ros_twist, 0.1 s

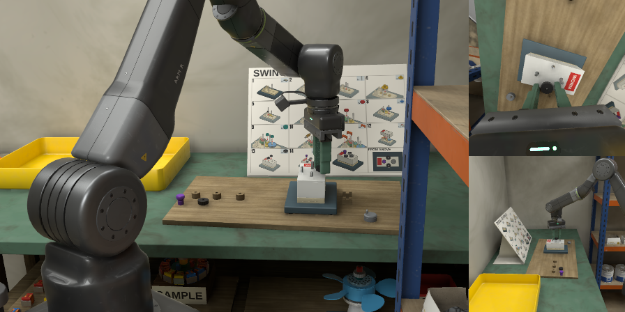R 641 -23 97, 0 0 -100, 65 76 0, 30. Base. Camera -322 -582 467, 73 61 -30, 63 -77 -4

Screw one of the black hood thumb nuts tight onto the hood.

twist: {linear: {x: 0.004, y: -0.002, z: 0.002}, angular: {x: 0.00, y: -0.02, z: 1.54}}
gripper: {position: 0.017}
cmd_vel: {linear: {x: 0.000, y: 0.000}, angular: {z: 0.00}}
